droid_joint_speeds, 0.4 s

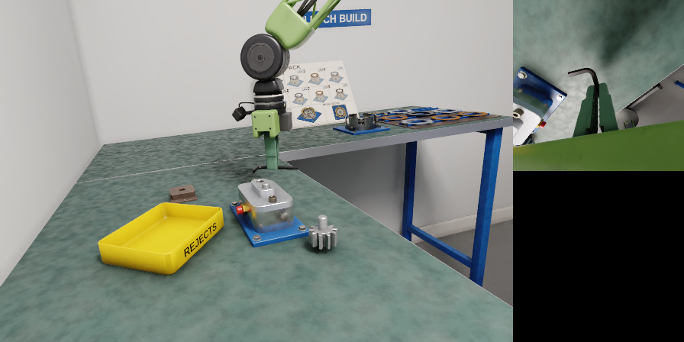R joints 10 45 89 0 46 2, 930 -158 38, 0 0 -100, -21 -98 0, 6. Torso joints 595. Base. Camera 886 571 260, 11 -95 -29, -99 -9 -8

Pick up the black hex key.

[-0.17, -0.11, -0.08, 0.00, 0.21, -0.38, 1.00, -0.001, 0.000, 0.000, 0.000]
